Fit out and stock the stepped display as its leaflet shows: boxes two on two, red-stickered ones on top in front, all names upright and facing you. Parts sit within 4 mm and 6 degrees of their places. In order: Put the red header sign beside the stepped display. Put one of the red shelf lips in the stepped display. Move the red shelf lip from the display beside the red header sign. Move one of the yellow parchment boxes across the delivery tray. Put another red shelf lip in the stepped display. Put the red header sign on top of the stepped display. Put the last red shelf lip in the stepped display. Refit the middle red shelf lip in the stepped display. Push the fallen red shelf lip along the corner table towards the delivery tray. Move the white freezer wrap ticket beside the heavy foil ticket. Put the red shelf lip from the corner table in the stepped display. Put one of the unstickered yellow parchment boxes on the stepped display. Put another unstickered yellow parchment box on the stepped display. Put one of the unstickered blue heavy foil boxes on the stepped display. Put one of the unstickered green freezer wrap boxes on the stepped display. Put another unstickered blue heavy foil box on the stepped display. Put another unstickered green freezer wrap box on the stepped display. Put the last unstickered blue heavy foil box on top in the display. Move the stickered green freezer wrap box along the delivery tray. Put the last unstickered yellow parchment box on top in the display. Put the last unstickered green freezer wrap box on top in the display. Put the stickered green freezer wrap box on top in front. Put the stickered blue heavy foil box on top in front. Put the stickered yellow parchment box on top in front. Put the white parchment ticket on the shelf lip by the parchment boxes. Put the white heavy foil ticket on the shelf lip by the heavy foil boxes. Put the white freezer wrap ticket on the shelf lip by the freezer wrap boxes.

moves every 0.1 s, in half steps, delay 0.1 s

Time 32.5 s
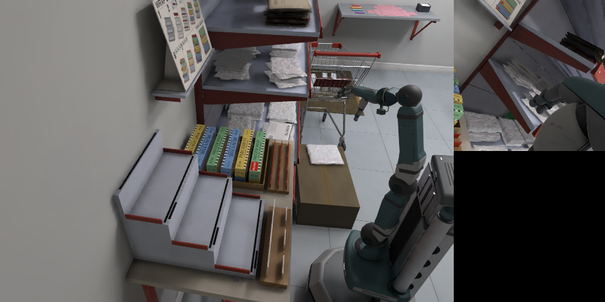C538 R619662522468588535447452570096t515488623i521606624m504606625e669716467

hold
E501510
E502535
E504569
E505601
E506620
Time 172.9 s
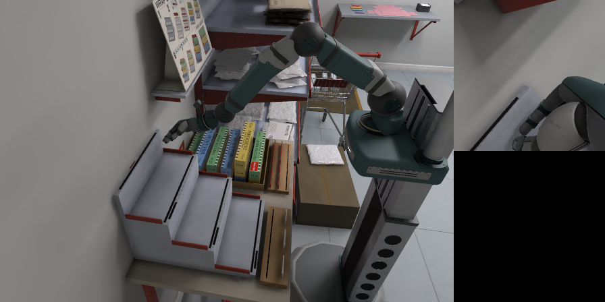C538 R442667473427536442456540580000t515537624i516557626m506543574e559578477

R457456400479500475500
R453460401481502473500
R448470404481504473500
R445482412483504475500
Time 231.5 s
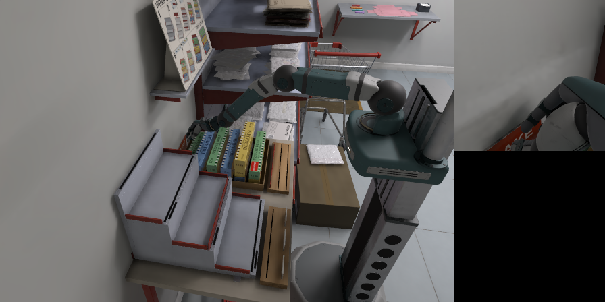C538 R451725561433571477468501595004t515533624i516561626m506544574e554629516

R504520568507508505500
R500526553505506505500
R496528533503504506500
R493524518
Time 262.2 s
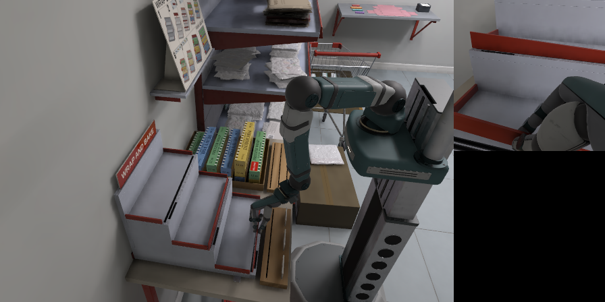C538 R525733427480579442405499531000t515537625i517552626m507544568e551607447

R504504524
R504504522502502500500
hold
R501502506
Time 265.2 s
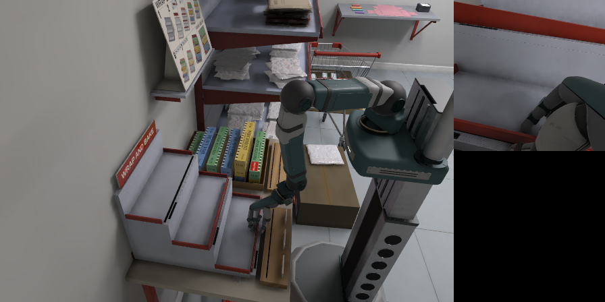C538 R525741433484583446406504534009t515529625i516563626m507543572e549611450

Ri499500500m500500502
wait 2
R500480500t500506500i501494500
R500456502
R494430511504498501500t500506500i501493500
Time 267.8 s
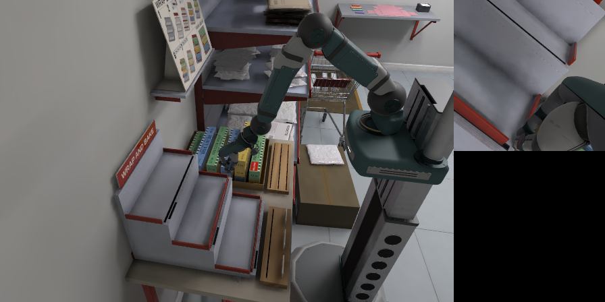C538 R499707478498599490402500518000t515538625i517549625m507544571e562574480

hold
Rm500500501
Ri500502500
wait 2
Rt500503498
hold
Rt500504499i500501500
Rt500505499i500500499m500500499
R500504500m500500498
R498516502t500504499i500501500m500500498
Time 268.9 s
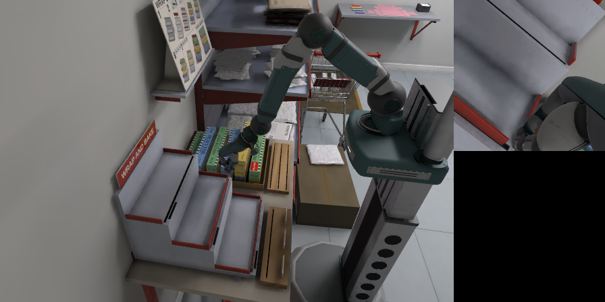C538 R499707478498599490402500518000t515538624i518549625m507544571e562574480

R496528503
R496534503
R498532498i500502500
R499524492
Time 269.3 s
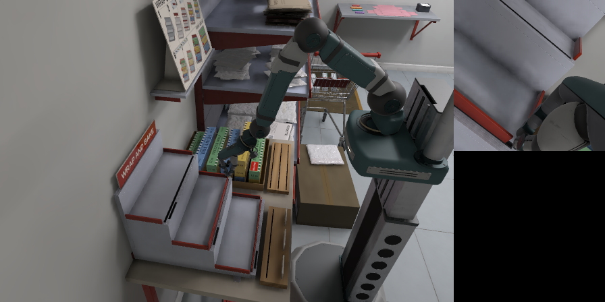C538 R498713478498600490402500519000t515538624i518549625m507544570e558579480

R497514484498500500500t500503498
R496506478496500501500t501505498i501498499
R497502472496500501500t501504499i500499499m500500499
R495502464494500501500
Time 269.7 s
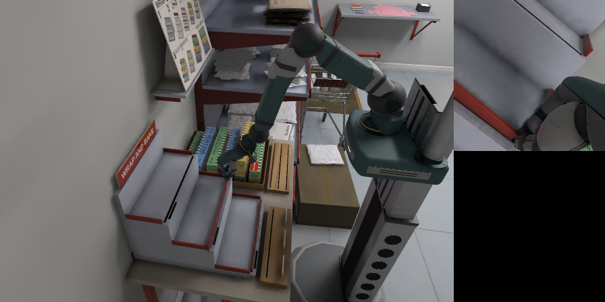C538 R497715475498599488402500518000t514540623i518548625m507544570e557581478

R494502456494500501500t501505499i500498499m500500498
R493500452492500501500t501506499i500497499
R493500450492500501500t502507499m500500498
R491500453492500501500t502508498i500495498
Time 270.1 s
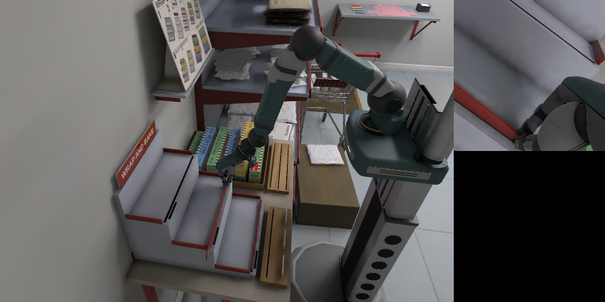C538 R496715466497599484402500518000t513540624i518549625m507544568e557582473

R491500453492500501500t503509498i501494498m500501498
R492500457492500501500m500501498
R493500461494500501500t503510498i501493498
R494500469496500501500m500500499
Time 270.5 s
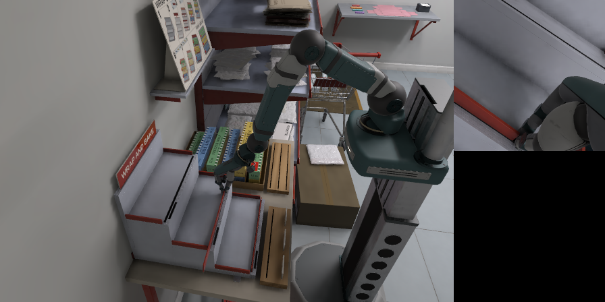C538 R494716457496598479402500519000t513541625i518550625m507545565e556583469

R498500478496500501500t503506499i500497499m500499501
R500500490t503506498i501496498m500499502
Rt503505499i501497499m500499503
Rt503505498i501495498m500500503
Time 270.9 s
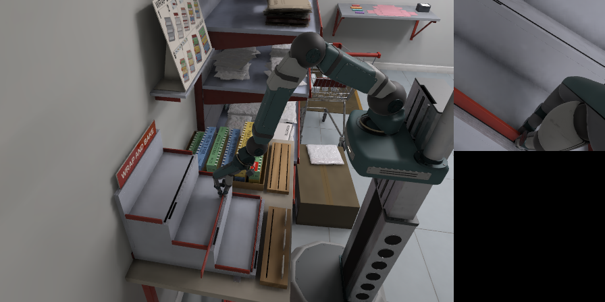C538 R493715453496597477402500519000t513542625i517552626m507544567e556583468

Rt503506498i501493498m500500501
Rt503507498m500500499
R501492504t502505499i500494498m500500499
R502474512502500500500t502494500i499505500m500500502
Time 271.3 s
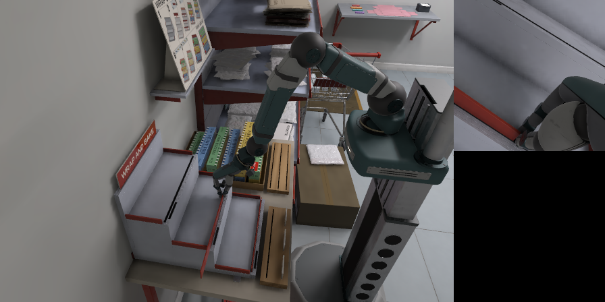C538 R493715453496597477402500519000t513542624i517552626m507544568e556583468

R505450515506494501500t502480501i498521502m500500505
R508422513515484505500t503477500i498527500m500500506
R512408510524470508500t501480500i498524500
R513414506534458510500t500489499i499514498
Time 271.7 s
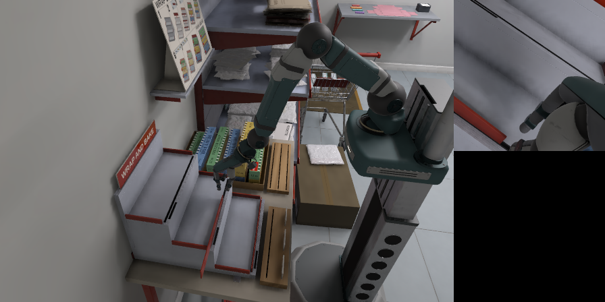C538 R495703456495598483401497511020t515522625i515570628m507543573e564571469

R513430504543448511500i500505498
R511442504545446512500
R509448506547446512500
R511452506547446512500
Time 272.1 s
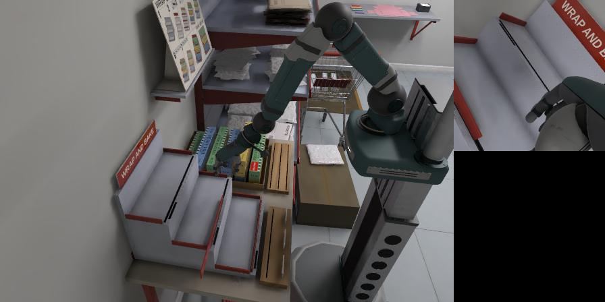C538 R497689459487599510404491473031t515515624i515578625m507544574e574562470

R512456508549446511500
R512458508549448511500
R512458508549448511500
R514458510549448511500
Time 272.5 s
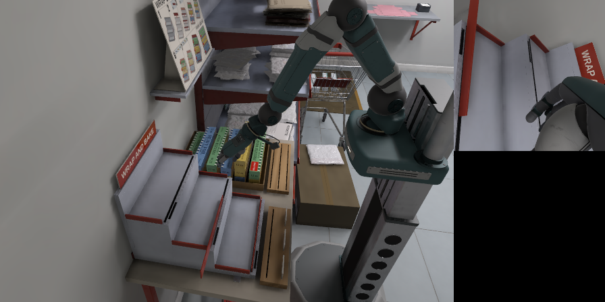C538 R499679461470589535422499437031t515515624i515579625m507544574e582556470

R514458510549450511500
R512460510549450511500
R512462510551450511500
R512464508551450513500
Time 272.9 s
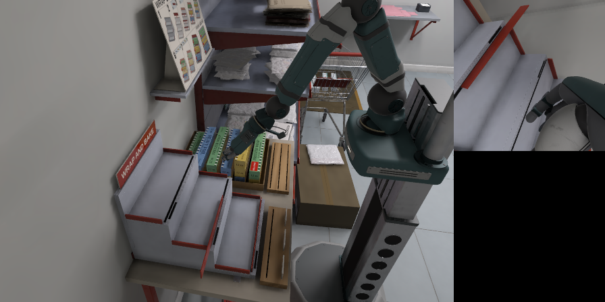C538 R501670463447569549449520416031t515515624i515579625m507544574e589551470

R513466506551450513500
R513468504553452511500
R511468502553452511500
R510470500553452513500
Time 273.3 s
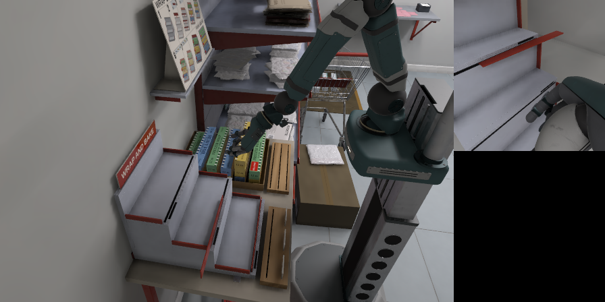C538 R502662464425545548476549416031t515515624i515579625m507544574e596548471

R510472498553452513500
R511474496553452513500
R511478494553454513500
R511478492553454513500
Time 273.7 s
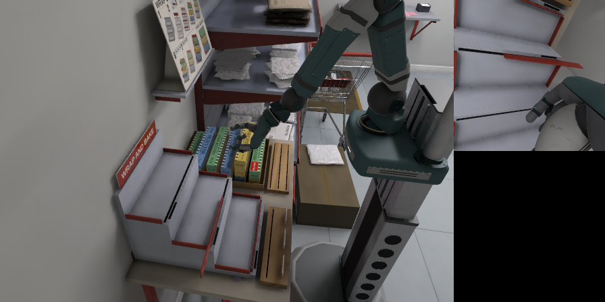C538 R504656462407522531497577436031t515515624i515579625m507544574e601546471

R508480488553454513500
R508480486551454513500
R508482486549458513500
R506488487541466511500
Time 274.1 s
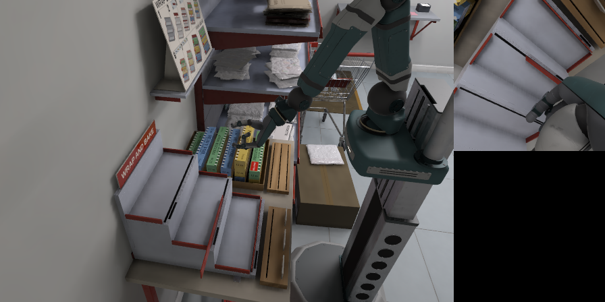C538 R506651459400506504505595469031t515515624i515579625m507544574e604545471

R504492489528476507500
R501494496515488503500
hold
hold
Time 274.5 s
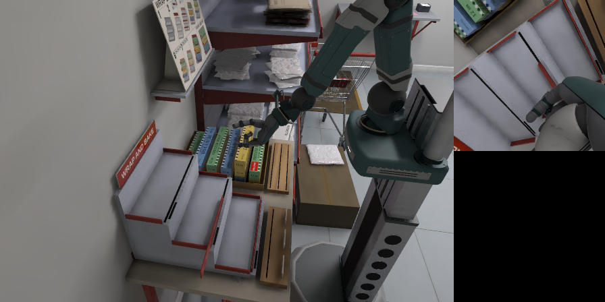C538 R506649456401502490504599487031t515515624i515579625m507544574e605545471

hold
B498500499
B491500494
R502500500 B479500485
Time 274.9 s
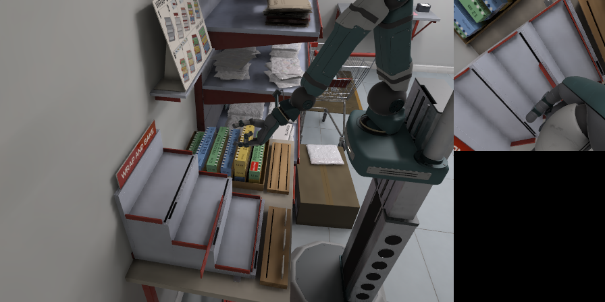C538 R507649457400503491504599487031t515515624i515579625m507544574e606545471

B466501475
B454501466
R504498501 B445502460
B438503455
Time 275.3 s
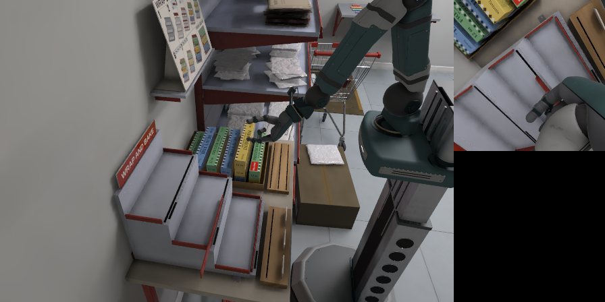C538 R523649465400503500503599486031t515515624i515579625m507544574e623545471

B435503452
B433503453
B434503453
R500500500 B438503455
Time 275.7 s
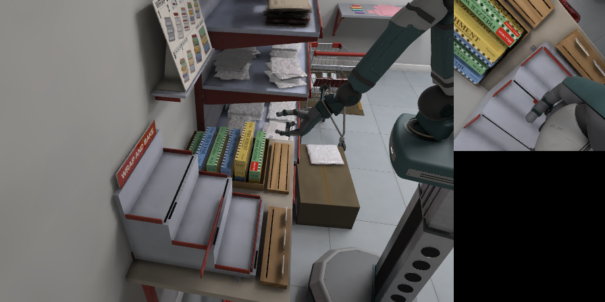C538 R550649476401502514501599486031t515515624i515579625m507544574e650545467

B444502460
B453502467
B464501474
B477501483
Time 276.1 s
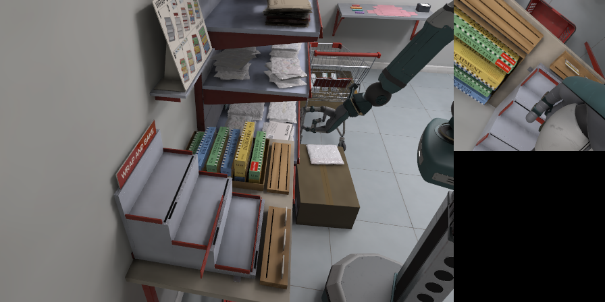C538 R571649480403502524499599486031t515515624i515579625m507544574e669545462

R496502500 B489501494
B497500503
B501500515
B501500527
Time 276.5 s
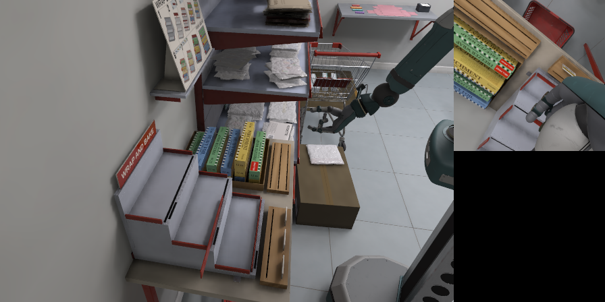C538 R573649478403503523499599486031t515515624i515579625m507544574e671545460

B500500538
R501498497 B500500549
B500500559
R499500498500500500500 B500500567
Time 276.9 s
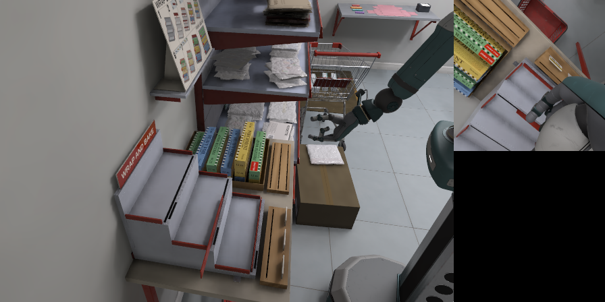C538 R570649460401502510501599486031t515515624i515579625m507544574e670545455

B500500573
B500500578
B500500582
B500500582
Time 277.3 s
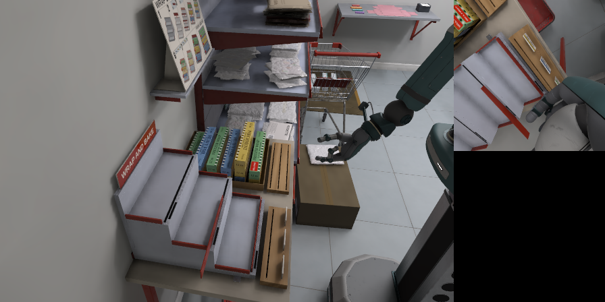C538 R571649429401503488504599487031t515515624i515579625m507544574e670545447

B500500581
B500500579
B500500575
B500500569
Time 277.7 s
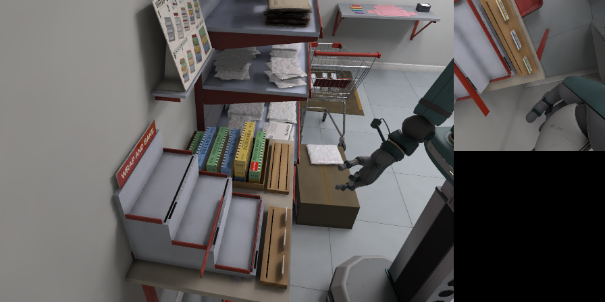C538 R579649398406503465507599488031t515515624i515579625m507544574e671545438

B500500560
B500500552
B500500541
B500500530
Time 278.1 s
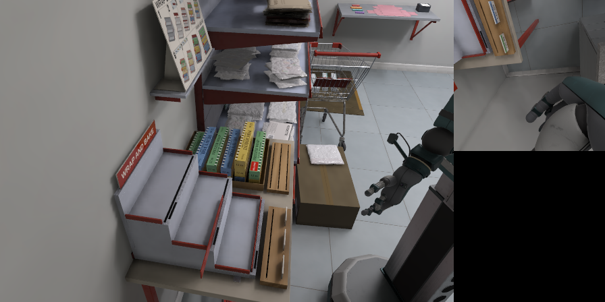C538 R589649379413503451509599489031t515515624i515579625m507544574e673545432

R500500502 B500500518
B501500506
B508500496
B519500487
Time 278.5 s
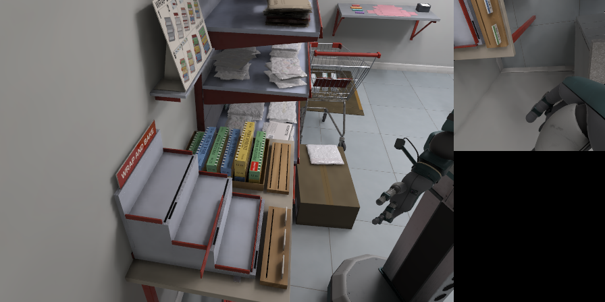C538 R590649376414502449509599489031t515515624i515579625m507544574e673545431

R494502498 B533500479
R490504499 B544499471
B554499465
B561498462
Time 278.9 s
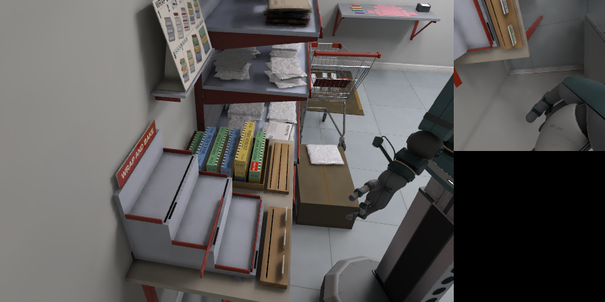C538 R568649381410502455508599489031t515515624i515579625m507544574e655545430

B566498460
B567497458
B567497459
B564498462
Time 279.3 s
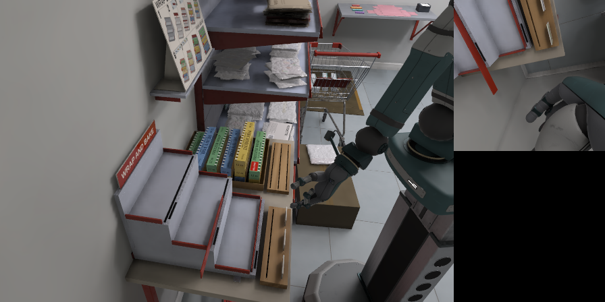C538 R534649392406503467507599488031t515515624i515579625m507544574e626545431

R502498502 B559498467
B551498469
B540499475
B528499484
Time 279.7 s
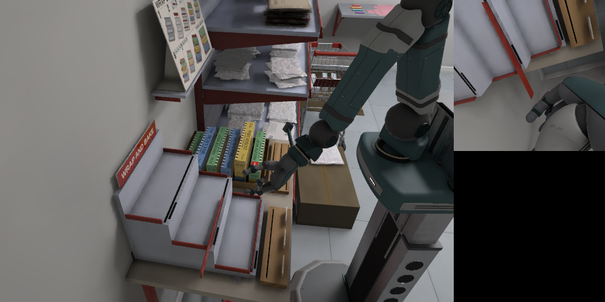C538 R508649403403503475506599487031t515515624i515579625m507544574e604545434

R508498500 B516500491
hold
R504498500
hold
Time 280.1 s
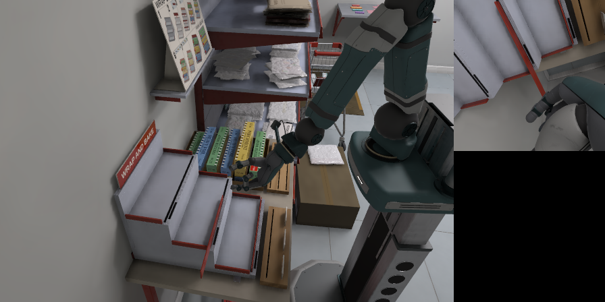C538 R504649406403503476506599487031t515515624i515579625m507544574e600545434

hold
hold
hold
hold
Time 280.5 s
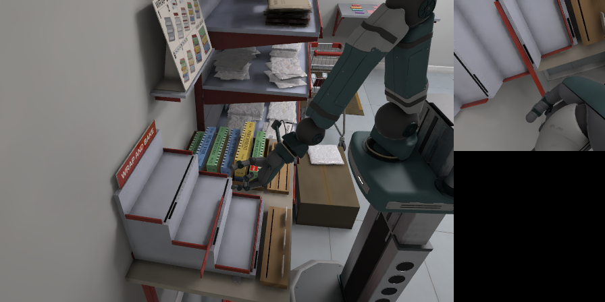C538 R504649406403503476506599487031t515515624i515579625m507544574e600545434

hold
R500506500e500506500
R500518500e500518500
R500530500e500530500
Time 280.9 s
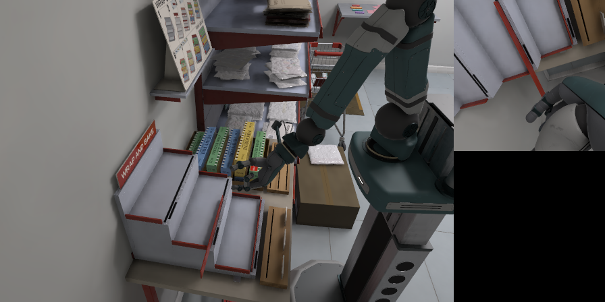C538 R504651406403503476506599487031t515515624i515579625m507544574e600546434

R500540500e498540500
R500550500e494544498
R500554500e492548496
R500550500e494546498
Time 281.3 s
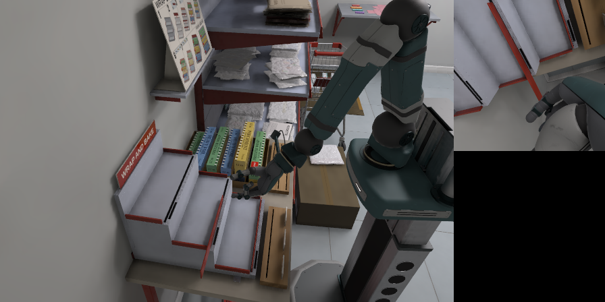C538 R504661405403502476506599487031t515515624i515579625m507544574e598555434

R500546502e498544500
R500544502e500544500
R500544500e500544500
R500540500e502542500
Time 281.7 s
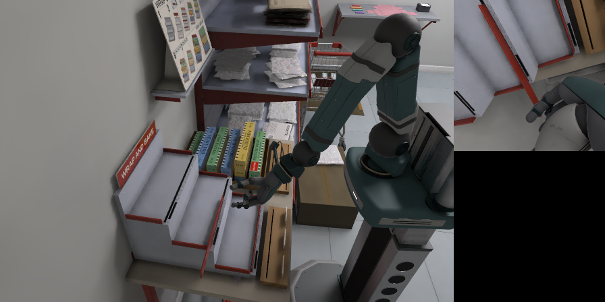C538 R504670406403502476506599487031t515515624i515579625m507544574e598565434

R500540500e502542500
R500542500e500542500
R500544500e500544500
R500542500e502544502
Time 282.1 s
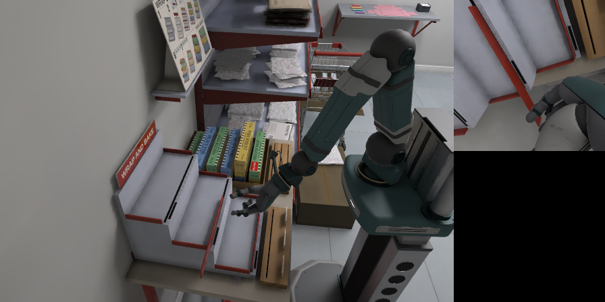C538 R504679406403502476506599487031t515515624i515579625m507544574e598573434

R500542500e502544502
R500544500e500544500
R500544500e500544500
R500542500e502542502
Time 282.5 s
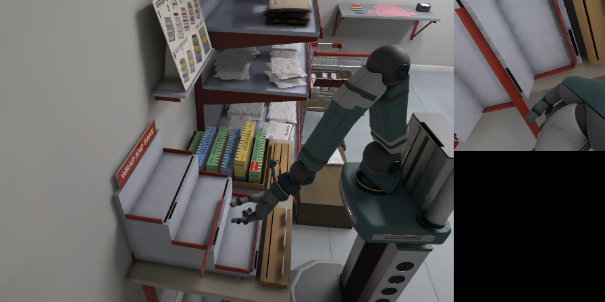C538 R504688405403502476506599487031t515515624i515579625m507544574e598583434

R500534502e508540504
R500524502e512532506
hold
R500502500
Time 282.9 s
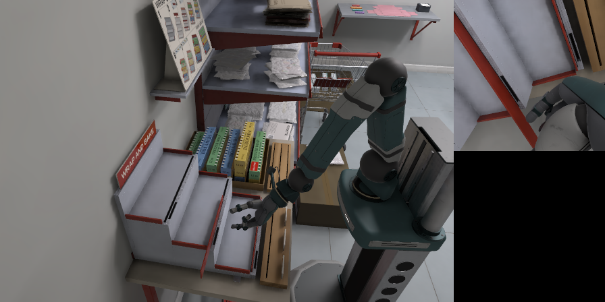C538 R504693406403503476506599487031t515515624i515579625m507544574e600589434

hold
hold
hold
R496520490500498502500
